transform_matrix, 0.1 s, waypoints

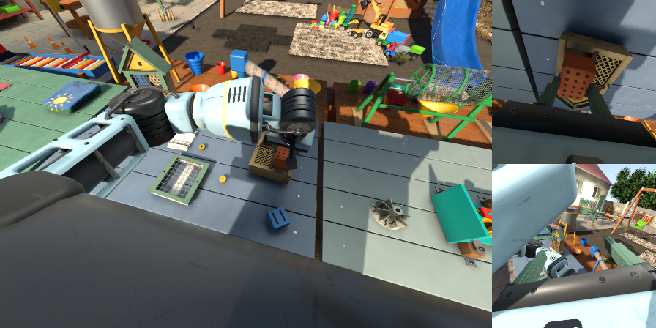R 374 -92 553, 60 80 -7, 74 -52 42, 110. L 538 -16 118, 32 -2 -95, 7 100 0, 52. Base. Head 15 56. Camera 186 19 530, 54 15 -83, 26 -97 0
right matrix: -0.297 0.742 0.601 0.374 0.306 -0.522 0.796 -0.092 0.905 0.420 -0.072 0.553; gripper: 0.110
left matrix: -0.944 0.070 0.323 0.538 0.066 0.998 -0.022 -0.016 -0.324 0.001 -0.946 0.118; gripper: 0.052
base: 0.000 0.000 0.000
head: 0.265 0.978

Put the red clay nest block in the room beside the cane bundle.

right matrix: -0.297 0.742 0.601 0.374 0.306 -0.523 0.796 -0.092 0.905 0.420 -0.072 0.553
left matrix: -0.943 0.059 0.326 0.539 0.054 0.998 -0.024 -0.016 -0.327 -0.005 -0.945 0.106; gripper: 0.041
head: 0.267 0.965
